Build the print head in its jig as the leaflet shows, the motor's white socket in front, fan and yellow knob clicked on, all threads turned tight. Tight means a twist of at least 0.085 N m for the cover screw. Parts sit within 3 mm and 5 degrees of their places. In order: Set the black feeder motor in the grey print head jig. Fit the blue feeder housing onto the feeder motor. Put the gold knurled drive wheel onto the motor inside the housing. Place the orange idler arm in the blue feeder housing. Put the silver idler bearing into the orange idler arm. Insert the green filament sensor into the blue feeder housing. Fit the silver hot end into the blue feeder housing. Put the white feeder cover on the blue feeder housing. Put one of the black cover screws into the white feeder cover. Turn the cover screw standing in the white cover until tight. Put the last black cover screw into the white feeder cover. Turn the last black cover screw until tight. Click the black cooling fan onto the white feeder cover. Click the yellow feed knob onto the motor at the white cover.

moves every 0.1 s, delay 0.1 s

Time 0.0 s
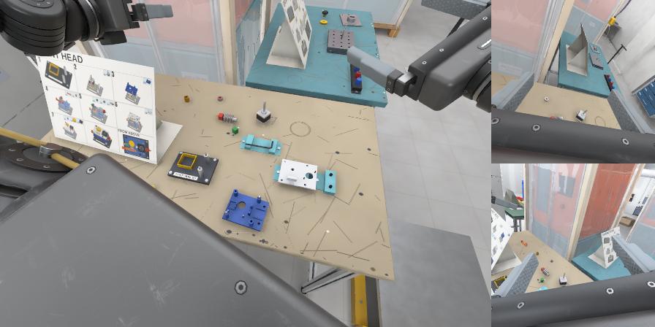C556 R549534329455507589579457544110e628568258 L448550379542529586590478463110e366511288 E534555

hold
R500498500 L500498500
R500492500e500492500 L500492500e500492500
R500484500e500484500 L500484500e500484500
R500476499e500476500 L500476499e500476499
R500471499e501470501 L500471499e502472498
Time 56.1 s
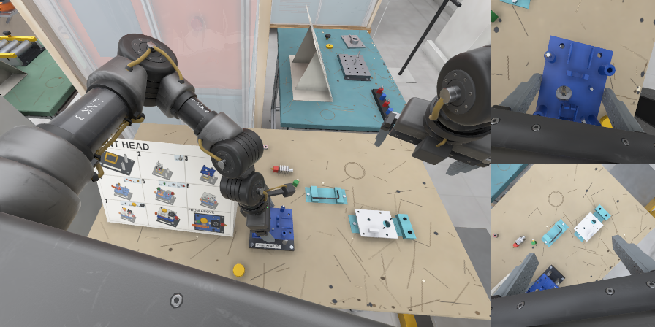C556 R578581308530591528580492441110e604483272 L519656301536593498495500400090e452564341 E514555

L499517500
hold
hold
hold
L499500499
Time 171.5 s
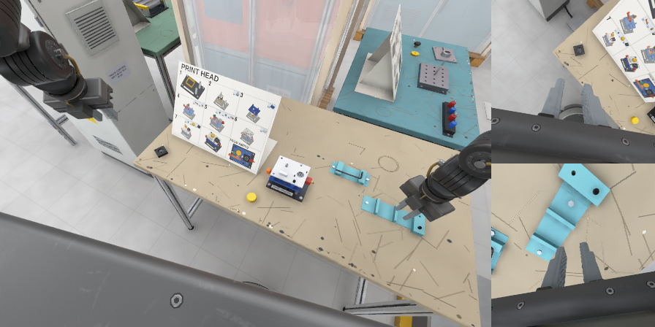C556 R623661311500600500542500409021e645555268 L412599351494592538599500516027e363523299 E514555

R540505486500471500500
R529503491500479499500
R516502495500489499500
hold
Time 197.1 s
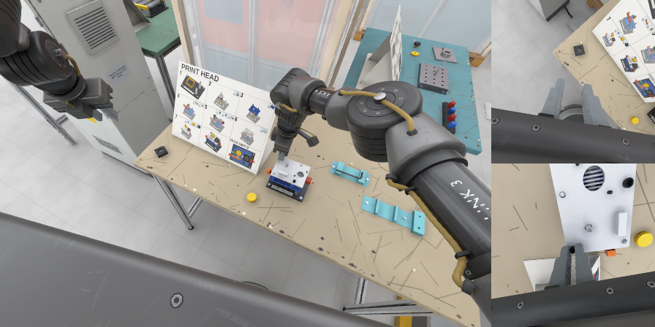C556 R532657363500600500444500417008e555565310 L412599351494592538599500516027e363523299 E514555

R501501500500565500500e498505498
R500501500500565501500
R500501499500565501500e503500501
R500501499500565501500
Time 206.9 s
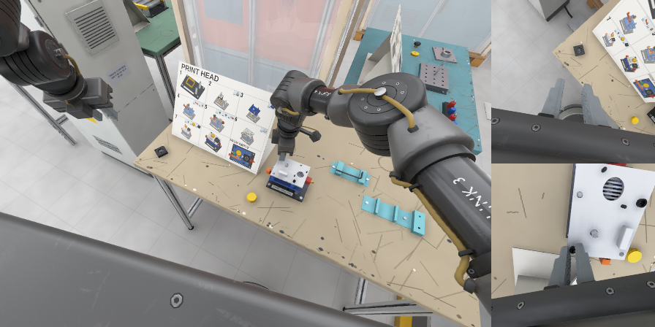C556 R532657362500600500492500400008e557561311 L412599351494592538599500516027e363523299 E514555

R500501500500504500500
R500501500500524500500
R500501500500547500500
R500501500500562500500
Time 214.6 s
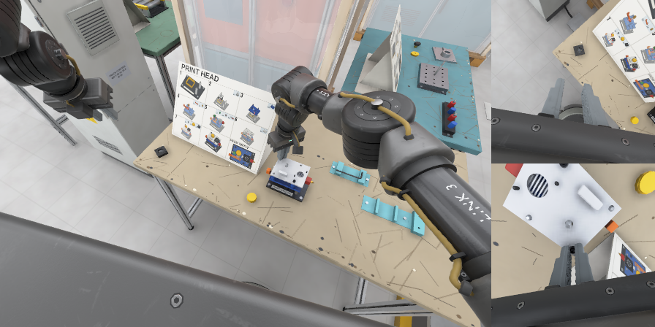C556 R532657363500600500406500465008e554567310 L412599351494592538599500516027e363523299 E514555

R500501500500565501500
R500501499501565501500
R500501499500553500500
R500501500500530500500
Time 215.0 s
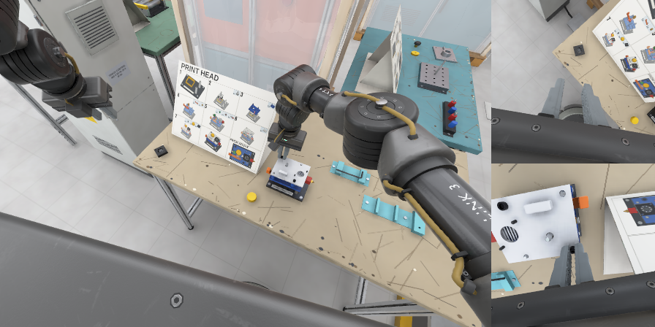C556 R532656362500600500416500554008e555568310 L412598351494592538599500516027e363523299 E514555

R500501500
hold
hold
R500501500500499500510
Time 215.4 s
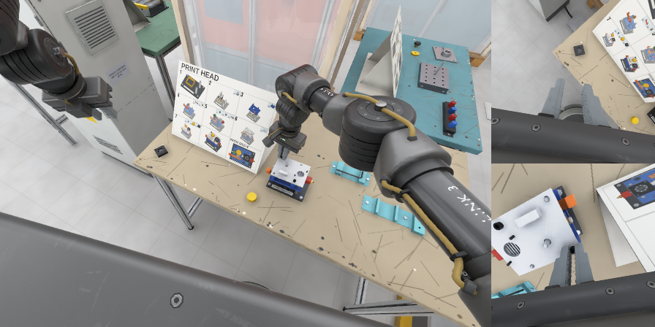C556 R533657363500600500421500562008e554569310 L412598351494592538599500516027e364523299 E514555

R500501500500499500505
hold
hold
R500500500500496500500
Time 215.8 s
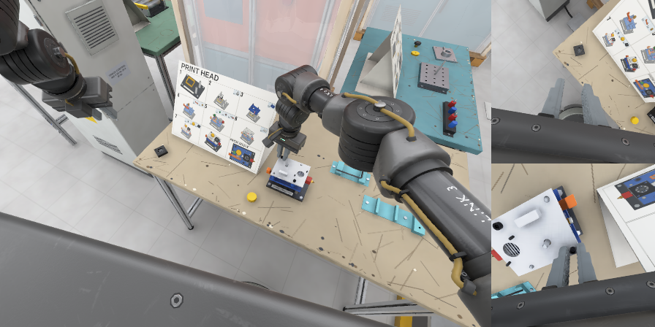C556 R533657362500600500421500561013e554569309 L412598351494592538599500516027e364523299 E514555

R500499500500476500500
R500499500500454500500
R500499500500439500500
R500500500500436500500e505487502
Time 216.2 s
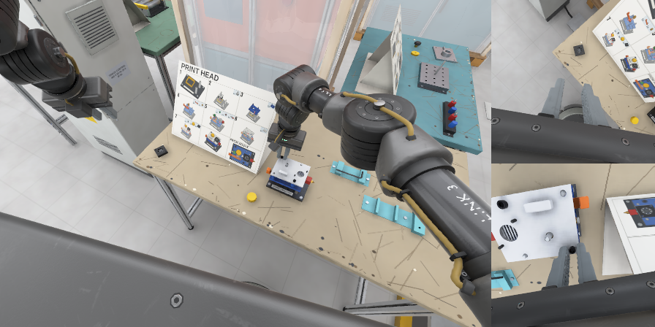C556 R532657363500600500401500516013e555567310 L412598351494592538599500516027e363523299 E514555

R499500500500435500500
R500500499500435500500
R499500499500435500500
R500499499500435500500
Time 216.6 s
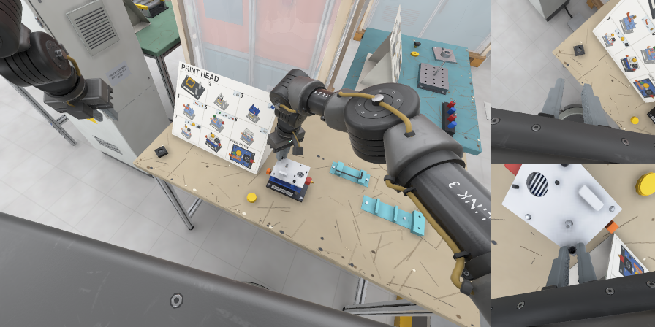C556 R532658362500600500417500444013e556564310 L412599351494592538599500516027e364523299 E514555

R500499499500436500500e501494502
R500500499500440500487
R500500500500460500500e500501500
R500499500500481500500
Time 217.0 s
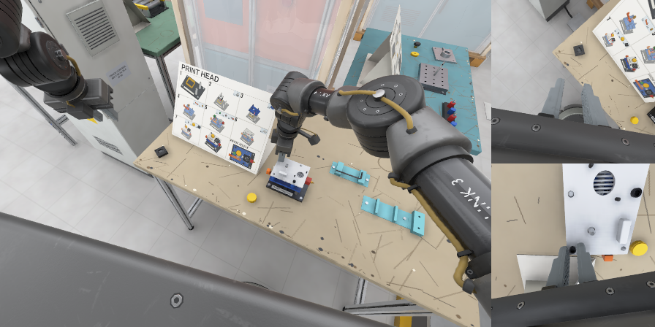C556 R532658362500600500489500401010e556561311 L412599351494592538599500516027e363523299 E514555

hold
R500500500500504500500
R500500501500525500500
R500500501500547500500
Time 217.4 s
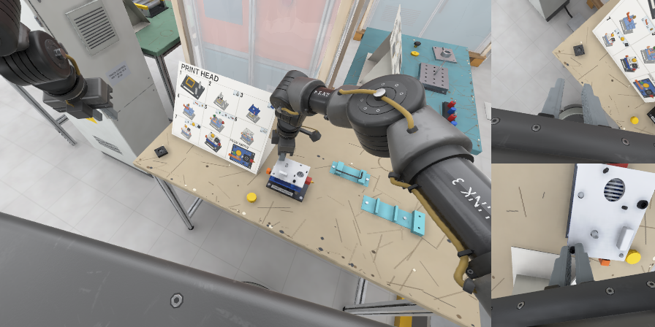C556 R532657362500600500483500401008e556562311 L412599351494592538599500516027e363523299 E514555

R500500501500562500500
R500500500500565500500
R500501500500565501500
R500501500500565501500e501505499
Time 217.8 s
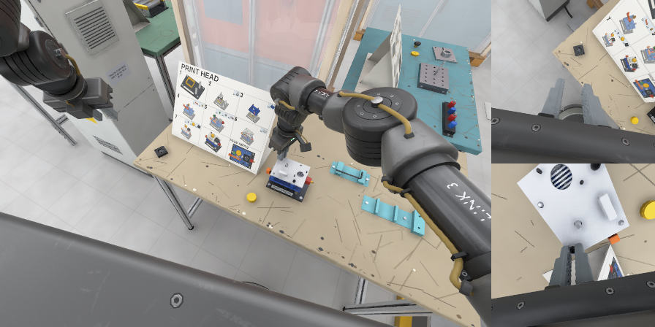C556 R532657363500600500415500447008e554567310 L412599351494592538599500516027e363523299 E514555

R500501500500565501500e502500500
R500501500500565500500
R500501500500565500500
R500501500500561500500
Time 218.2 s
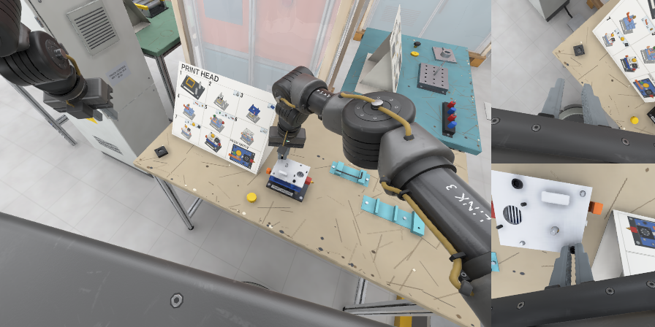C556 R532657363500600500404500530008e553568310 L412599351494592538599500516027e363523299 E514555

R500501499500541500500
hold
hold
hold
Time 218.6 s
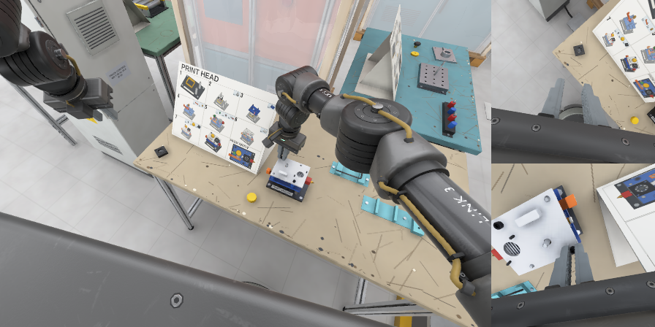C556 R533657363500600500421500561008e553569309 L412599351494592538599500516027e363523299 E514555

R500501500500500501510
R500501500500500501505
hold
R500500500
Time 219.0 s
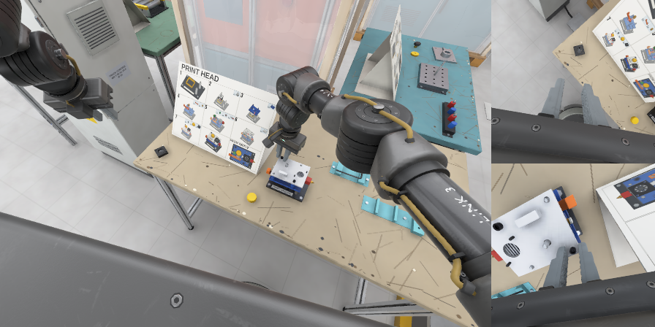C556 R533658363500600500421500562018e553570309 L412599351494592538599500516027e364523299 E514555

hold
hold
R500499500500496499500e503496500
R500499500500477500500e504494502
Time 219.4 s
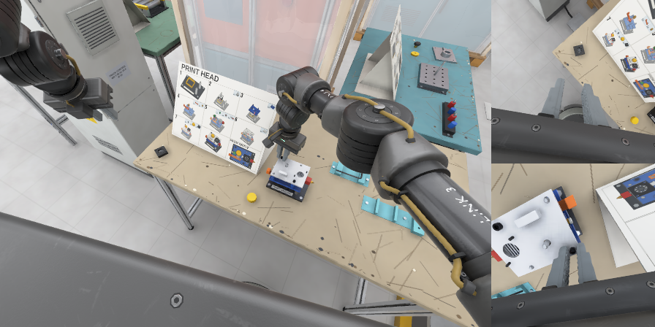C556 R532657363500600500421500561013e554569309 L412599351494592538599500516027e363523299 E514555

R500500500500454500500
R500500500500440500500
R500500500500436500500
R499499500500436500500
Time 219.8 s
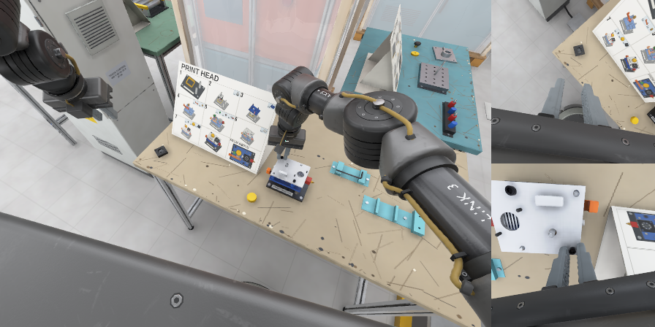C556 R532657363500600500400500507013e555567310 L412599351494592538599500516027e363523299 E514555

R499499499500436500500
R499499499500436500500
R501500499500436500500
R500500500500437500500e500493500
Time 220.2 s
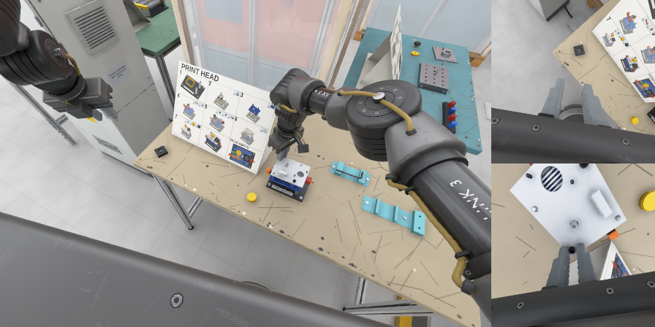C556 R532657362500600500429500430013e556563311 L412599351494592538599500516027e364523299 E514555

R500500499500440500487
R499499500500460500500e499498500
R501499500500482500500
R500500500
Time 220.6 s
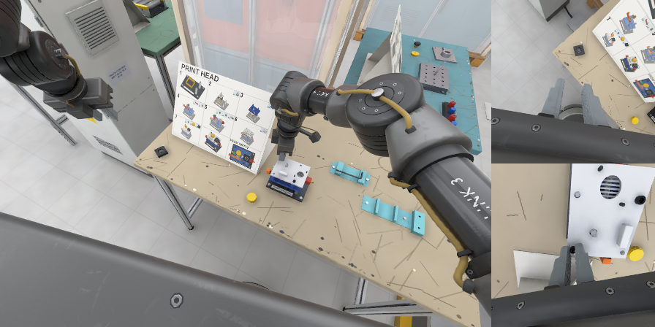C556 R532657362500600500487500401008e556560311 L412599351494592538599500516027e363523299 E514555

R500500500500504500500
R500500500500524500500
R500500500500547500500
R500500501500563500500
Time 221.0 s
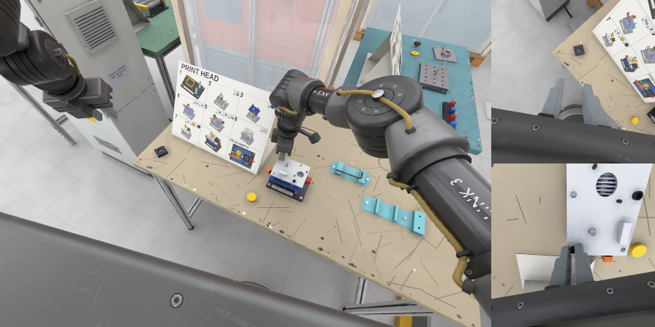C556 R532657362500600500461500408008e556563311 L412599351494592538599500516027e363523299 E514555

R500501500500567500500
R500501500501567500500
R500501499500567500500e501505498
R500501499500567501500
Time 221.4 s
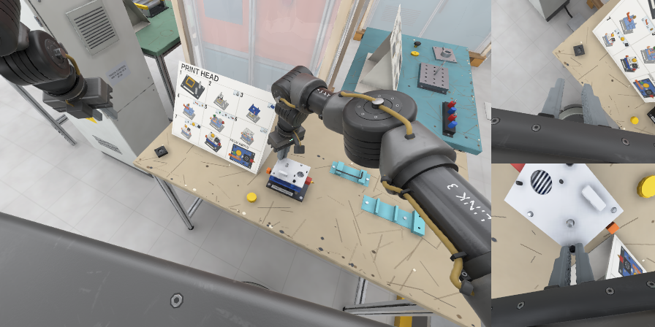C556 R533657363500600500404500471008e555567310 L412599351494592538599500516027e363523299 E514555

R500501499500563501500e502500501
R500501500500542500500
R500501499500519500500
hold
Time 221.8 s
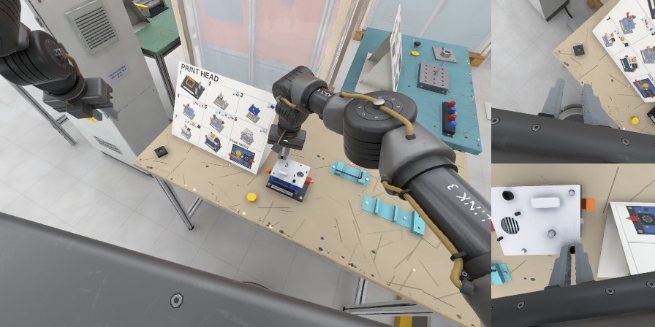C556 R532657363500600500404500528008e554567310 L412599351494592538599500516027e363523299 E514555

hold
hold
R499501500500514500500
R499501500500526500500
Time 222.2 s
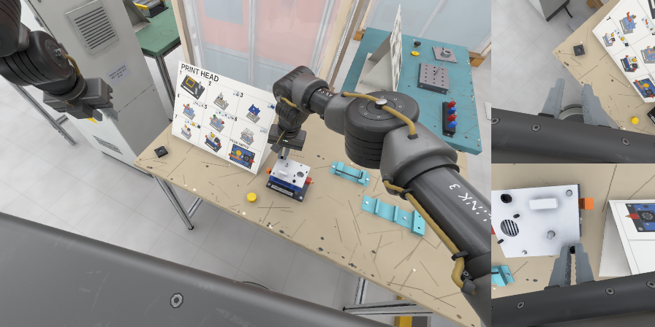C556 R533657363500600500406500534008e555567310 L412599351494592538599500516027e363523299 E514555

R499501500500523501500
R500501500500511501500
hold
hold
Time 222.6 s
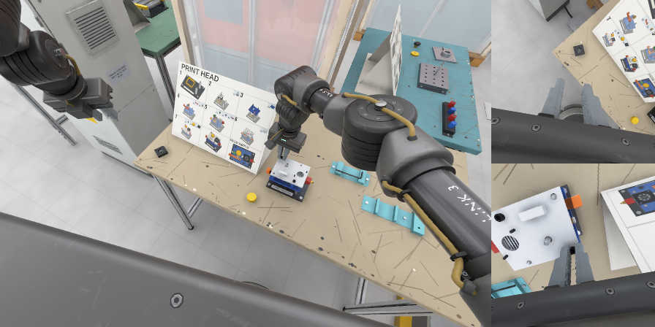C556 R533657363500600500415500553008e555568310 L412599351494592538599500516027e363523299 E514555

hold
R500501500500513500500
R500501500500525500500
R500501500500523500500
hold
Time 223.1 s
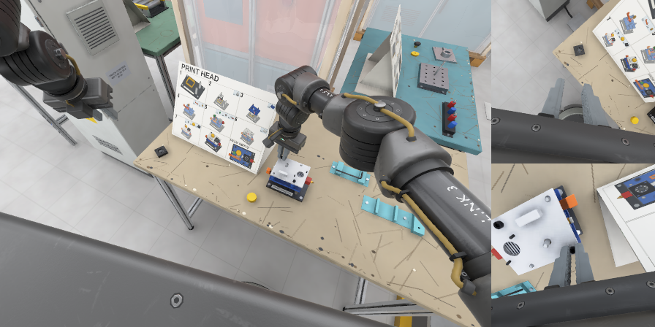C556 R533657363500600500424500565008e554569310 L412599351494592538599500516027e363523299 E514555

hold
hold
R500501500500500500510
R500501500500500500506
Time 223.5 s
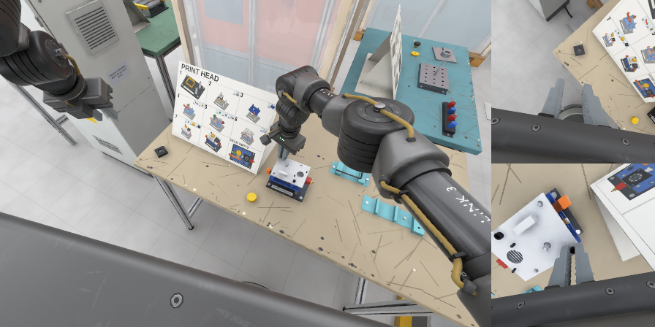C556 R533657363500600500431500572008e554569309 L412599351494592538599500516027e363523299 E514555

hold
hold
hold
hold
R500493500 L500511505499505500533
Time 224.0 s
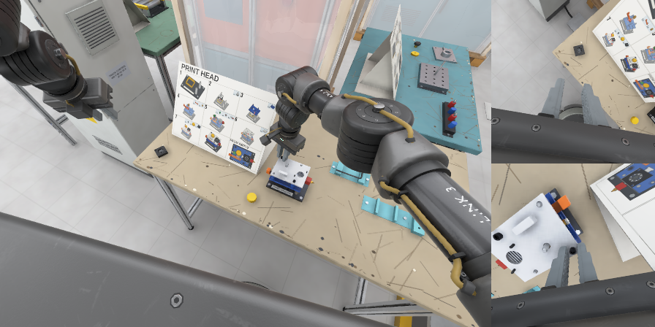C556 R533657362500600500431500572014e553569309 L412599351494592538599500516027e363523299 E514555

R502488499500498500500 L500525513498512500500
R510483494501491500500 L500542521498519500500
R520483487501482499500 L499552526498524499500e492541503
R531486481502473498500 L500558529498527499500e493546504
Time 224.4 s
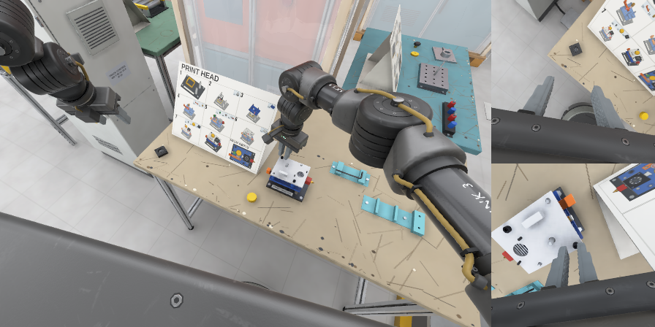C556 R536652360501600501423500564014e566566311 L412612358502593536600500495060e362532301 E514555

R539490475502466497500e564487497 L500558529499529499500
R542494472502463496500e564481492 L499558529501529498500e502531510
R543494471502462495500e557478490 L499558529502529498500e506528513
R543495471501462495500e552481487 L498560530503528498500e512528517
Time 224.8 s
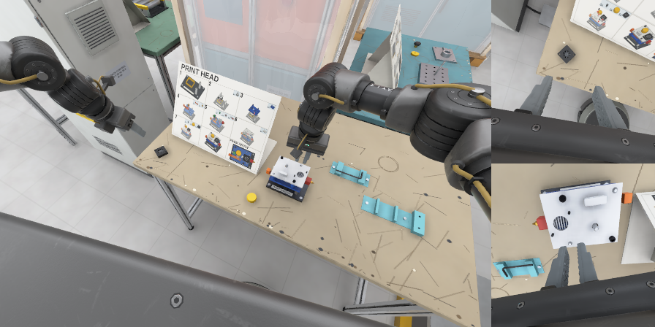C556 R548649352504600506404502530014e584562309 L411632368514594532593498463060e362542303 E514555

R542495472501461495500e549484485 L499559531504528497500e519526523
R543495472500462494500 L499558530505528497500e522527524
R543495472500462493500 L500554528506527497500e525529525
R543494472500463493500 L500543522506522497500e522529520
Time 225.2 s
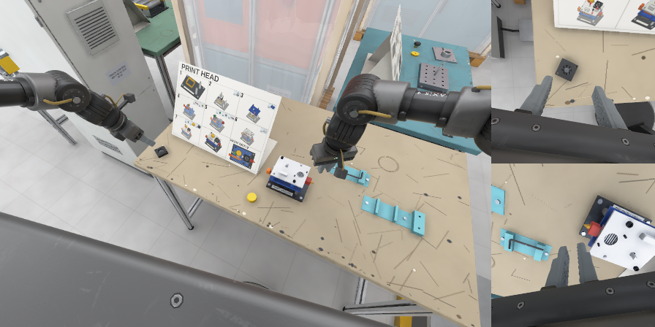C556 R567647340508599511404511473014e607554302 L411657380530591527570498429060e371556314 E514555

R542495472499463493500 L500531516505515498500e516526512
R542493472499463492500 L500517508503508499500
R542494471499463491500
R542494472499463491500
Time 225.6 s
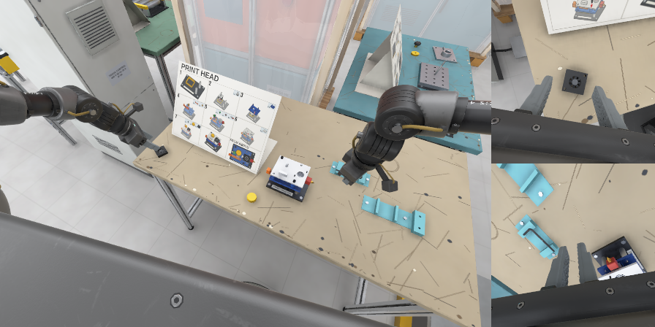C556 R583644330512598516430519431014e622549293 L411665385536590526559500419060e376562318 E514555

R542494472498463491500
R542494472498463491500e533489469
R542494472498463490500
R541494473498463489500
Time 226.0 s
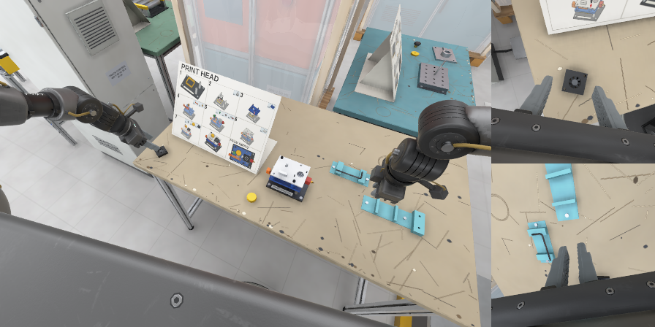C556 R599643320515597520473524407014e635546281 L411666385536590526559500419060e376563318 E514555

R542495472497463489500
R542494472496464488500
R542494472496464488500
R541494473496464488500
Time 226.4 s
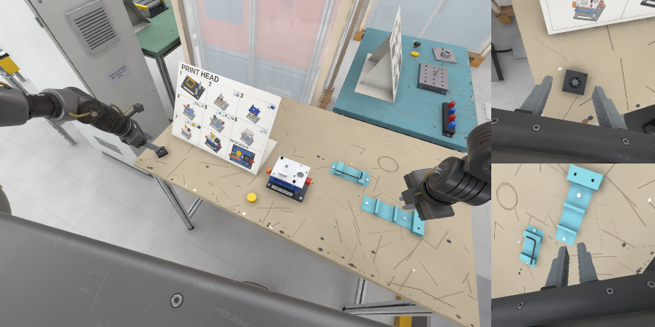C556 R615640309519595524524520405014e647544265 L411666385536590526559500419060e376563318 E514555

R542494473496464487500
R542494473496464487500
R540495474496466487500
R533495478496472489500
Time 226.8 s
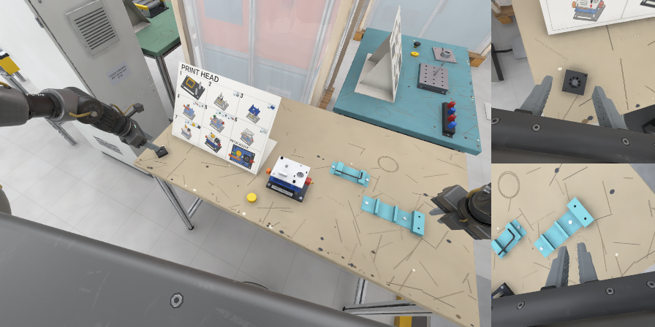C556 R629639300521593528562509422014e655545248 L411666385536590526559500419060e376563318 E514555

R523496484497480491500
R512498492498489495500
hold
hold
